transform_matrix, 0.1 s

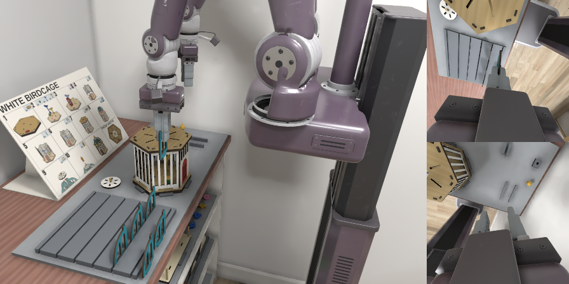R 396 -216 270, 1 0 -100, 50 -87 1, 39. L 336 133 240, 0 1 -100, -100 -9 0, 4. Base. Camera 29 847 625, 22 -86 -46, -96 -27 4
right matrix: 0.868 0.497 0.008 0.396 0.497 -0.868 -0.003 -0.216 0.005 0.006 -1.000 0.270; gripper: 0.039
left matrix: 0.093 -0.996 0.001 0.336 -0.996 -0.093 0.009 0.133 -0.009 -0.002 -1.000 0.240; gripper: 0.004
base: 0.000 0.000 0.000

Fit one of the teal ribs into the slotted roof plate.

right matrix: 0.867 0.497 0.008 0.396 0.498 -0.867 -0.002 -0.216 0.006 0.005 -1.000 0.270
left matrix: 0.211 -0.978 -0.006 0.359 -0.978 -0.211 0.001 0.085 -0.002 0.006 -1.000 0.247; gripper: 0.000
